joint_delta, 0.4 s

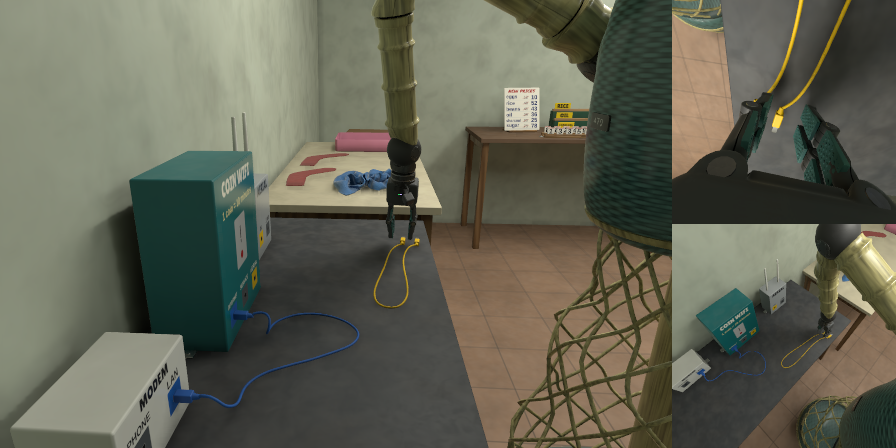R joints 121 -1 -17 128 133 -8 -39, 497 -380 55, -3 -16 -99, 98 -21 1, 40. Torso joints 762. Base. Camera 662 871 502, 1 -95 -33, -100 -1 0

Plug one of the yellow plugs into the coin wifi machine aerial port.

R484507490490497492502491 B500500500
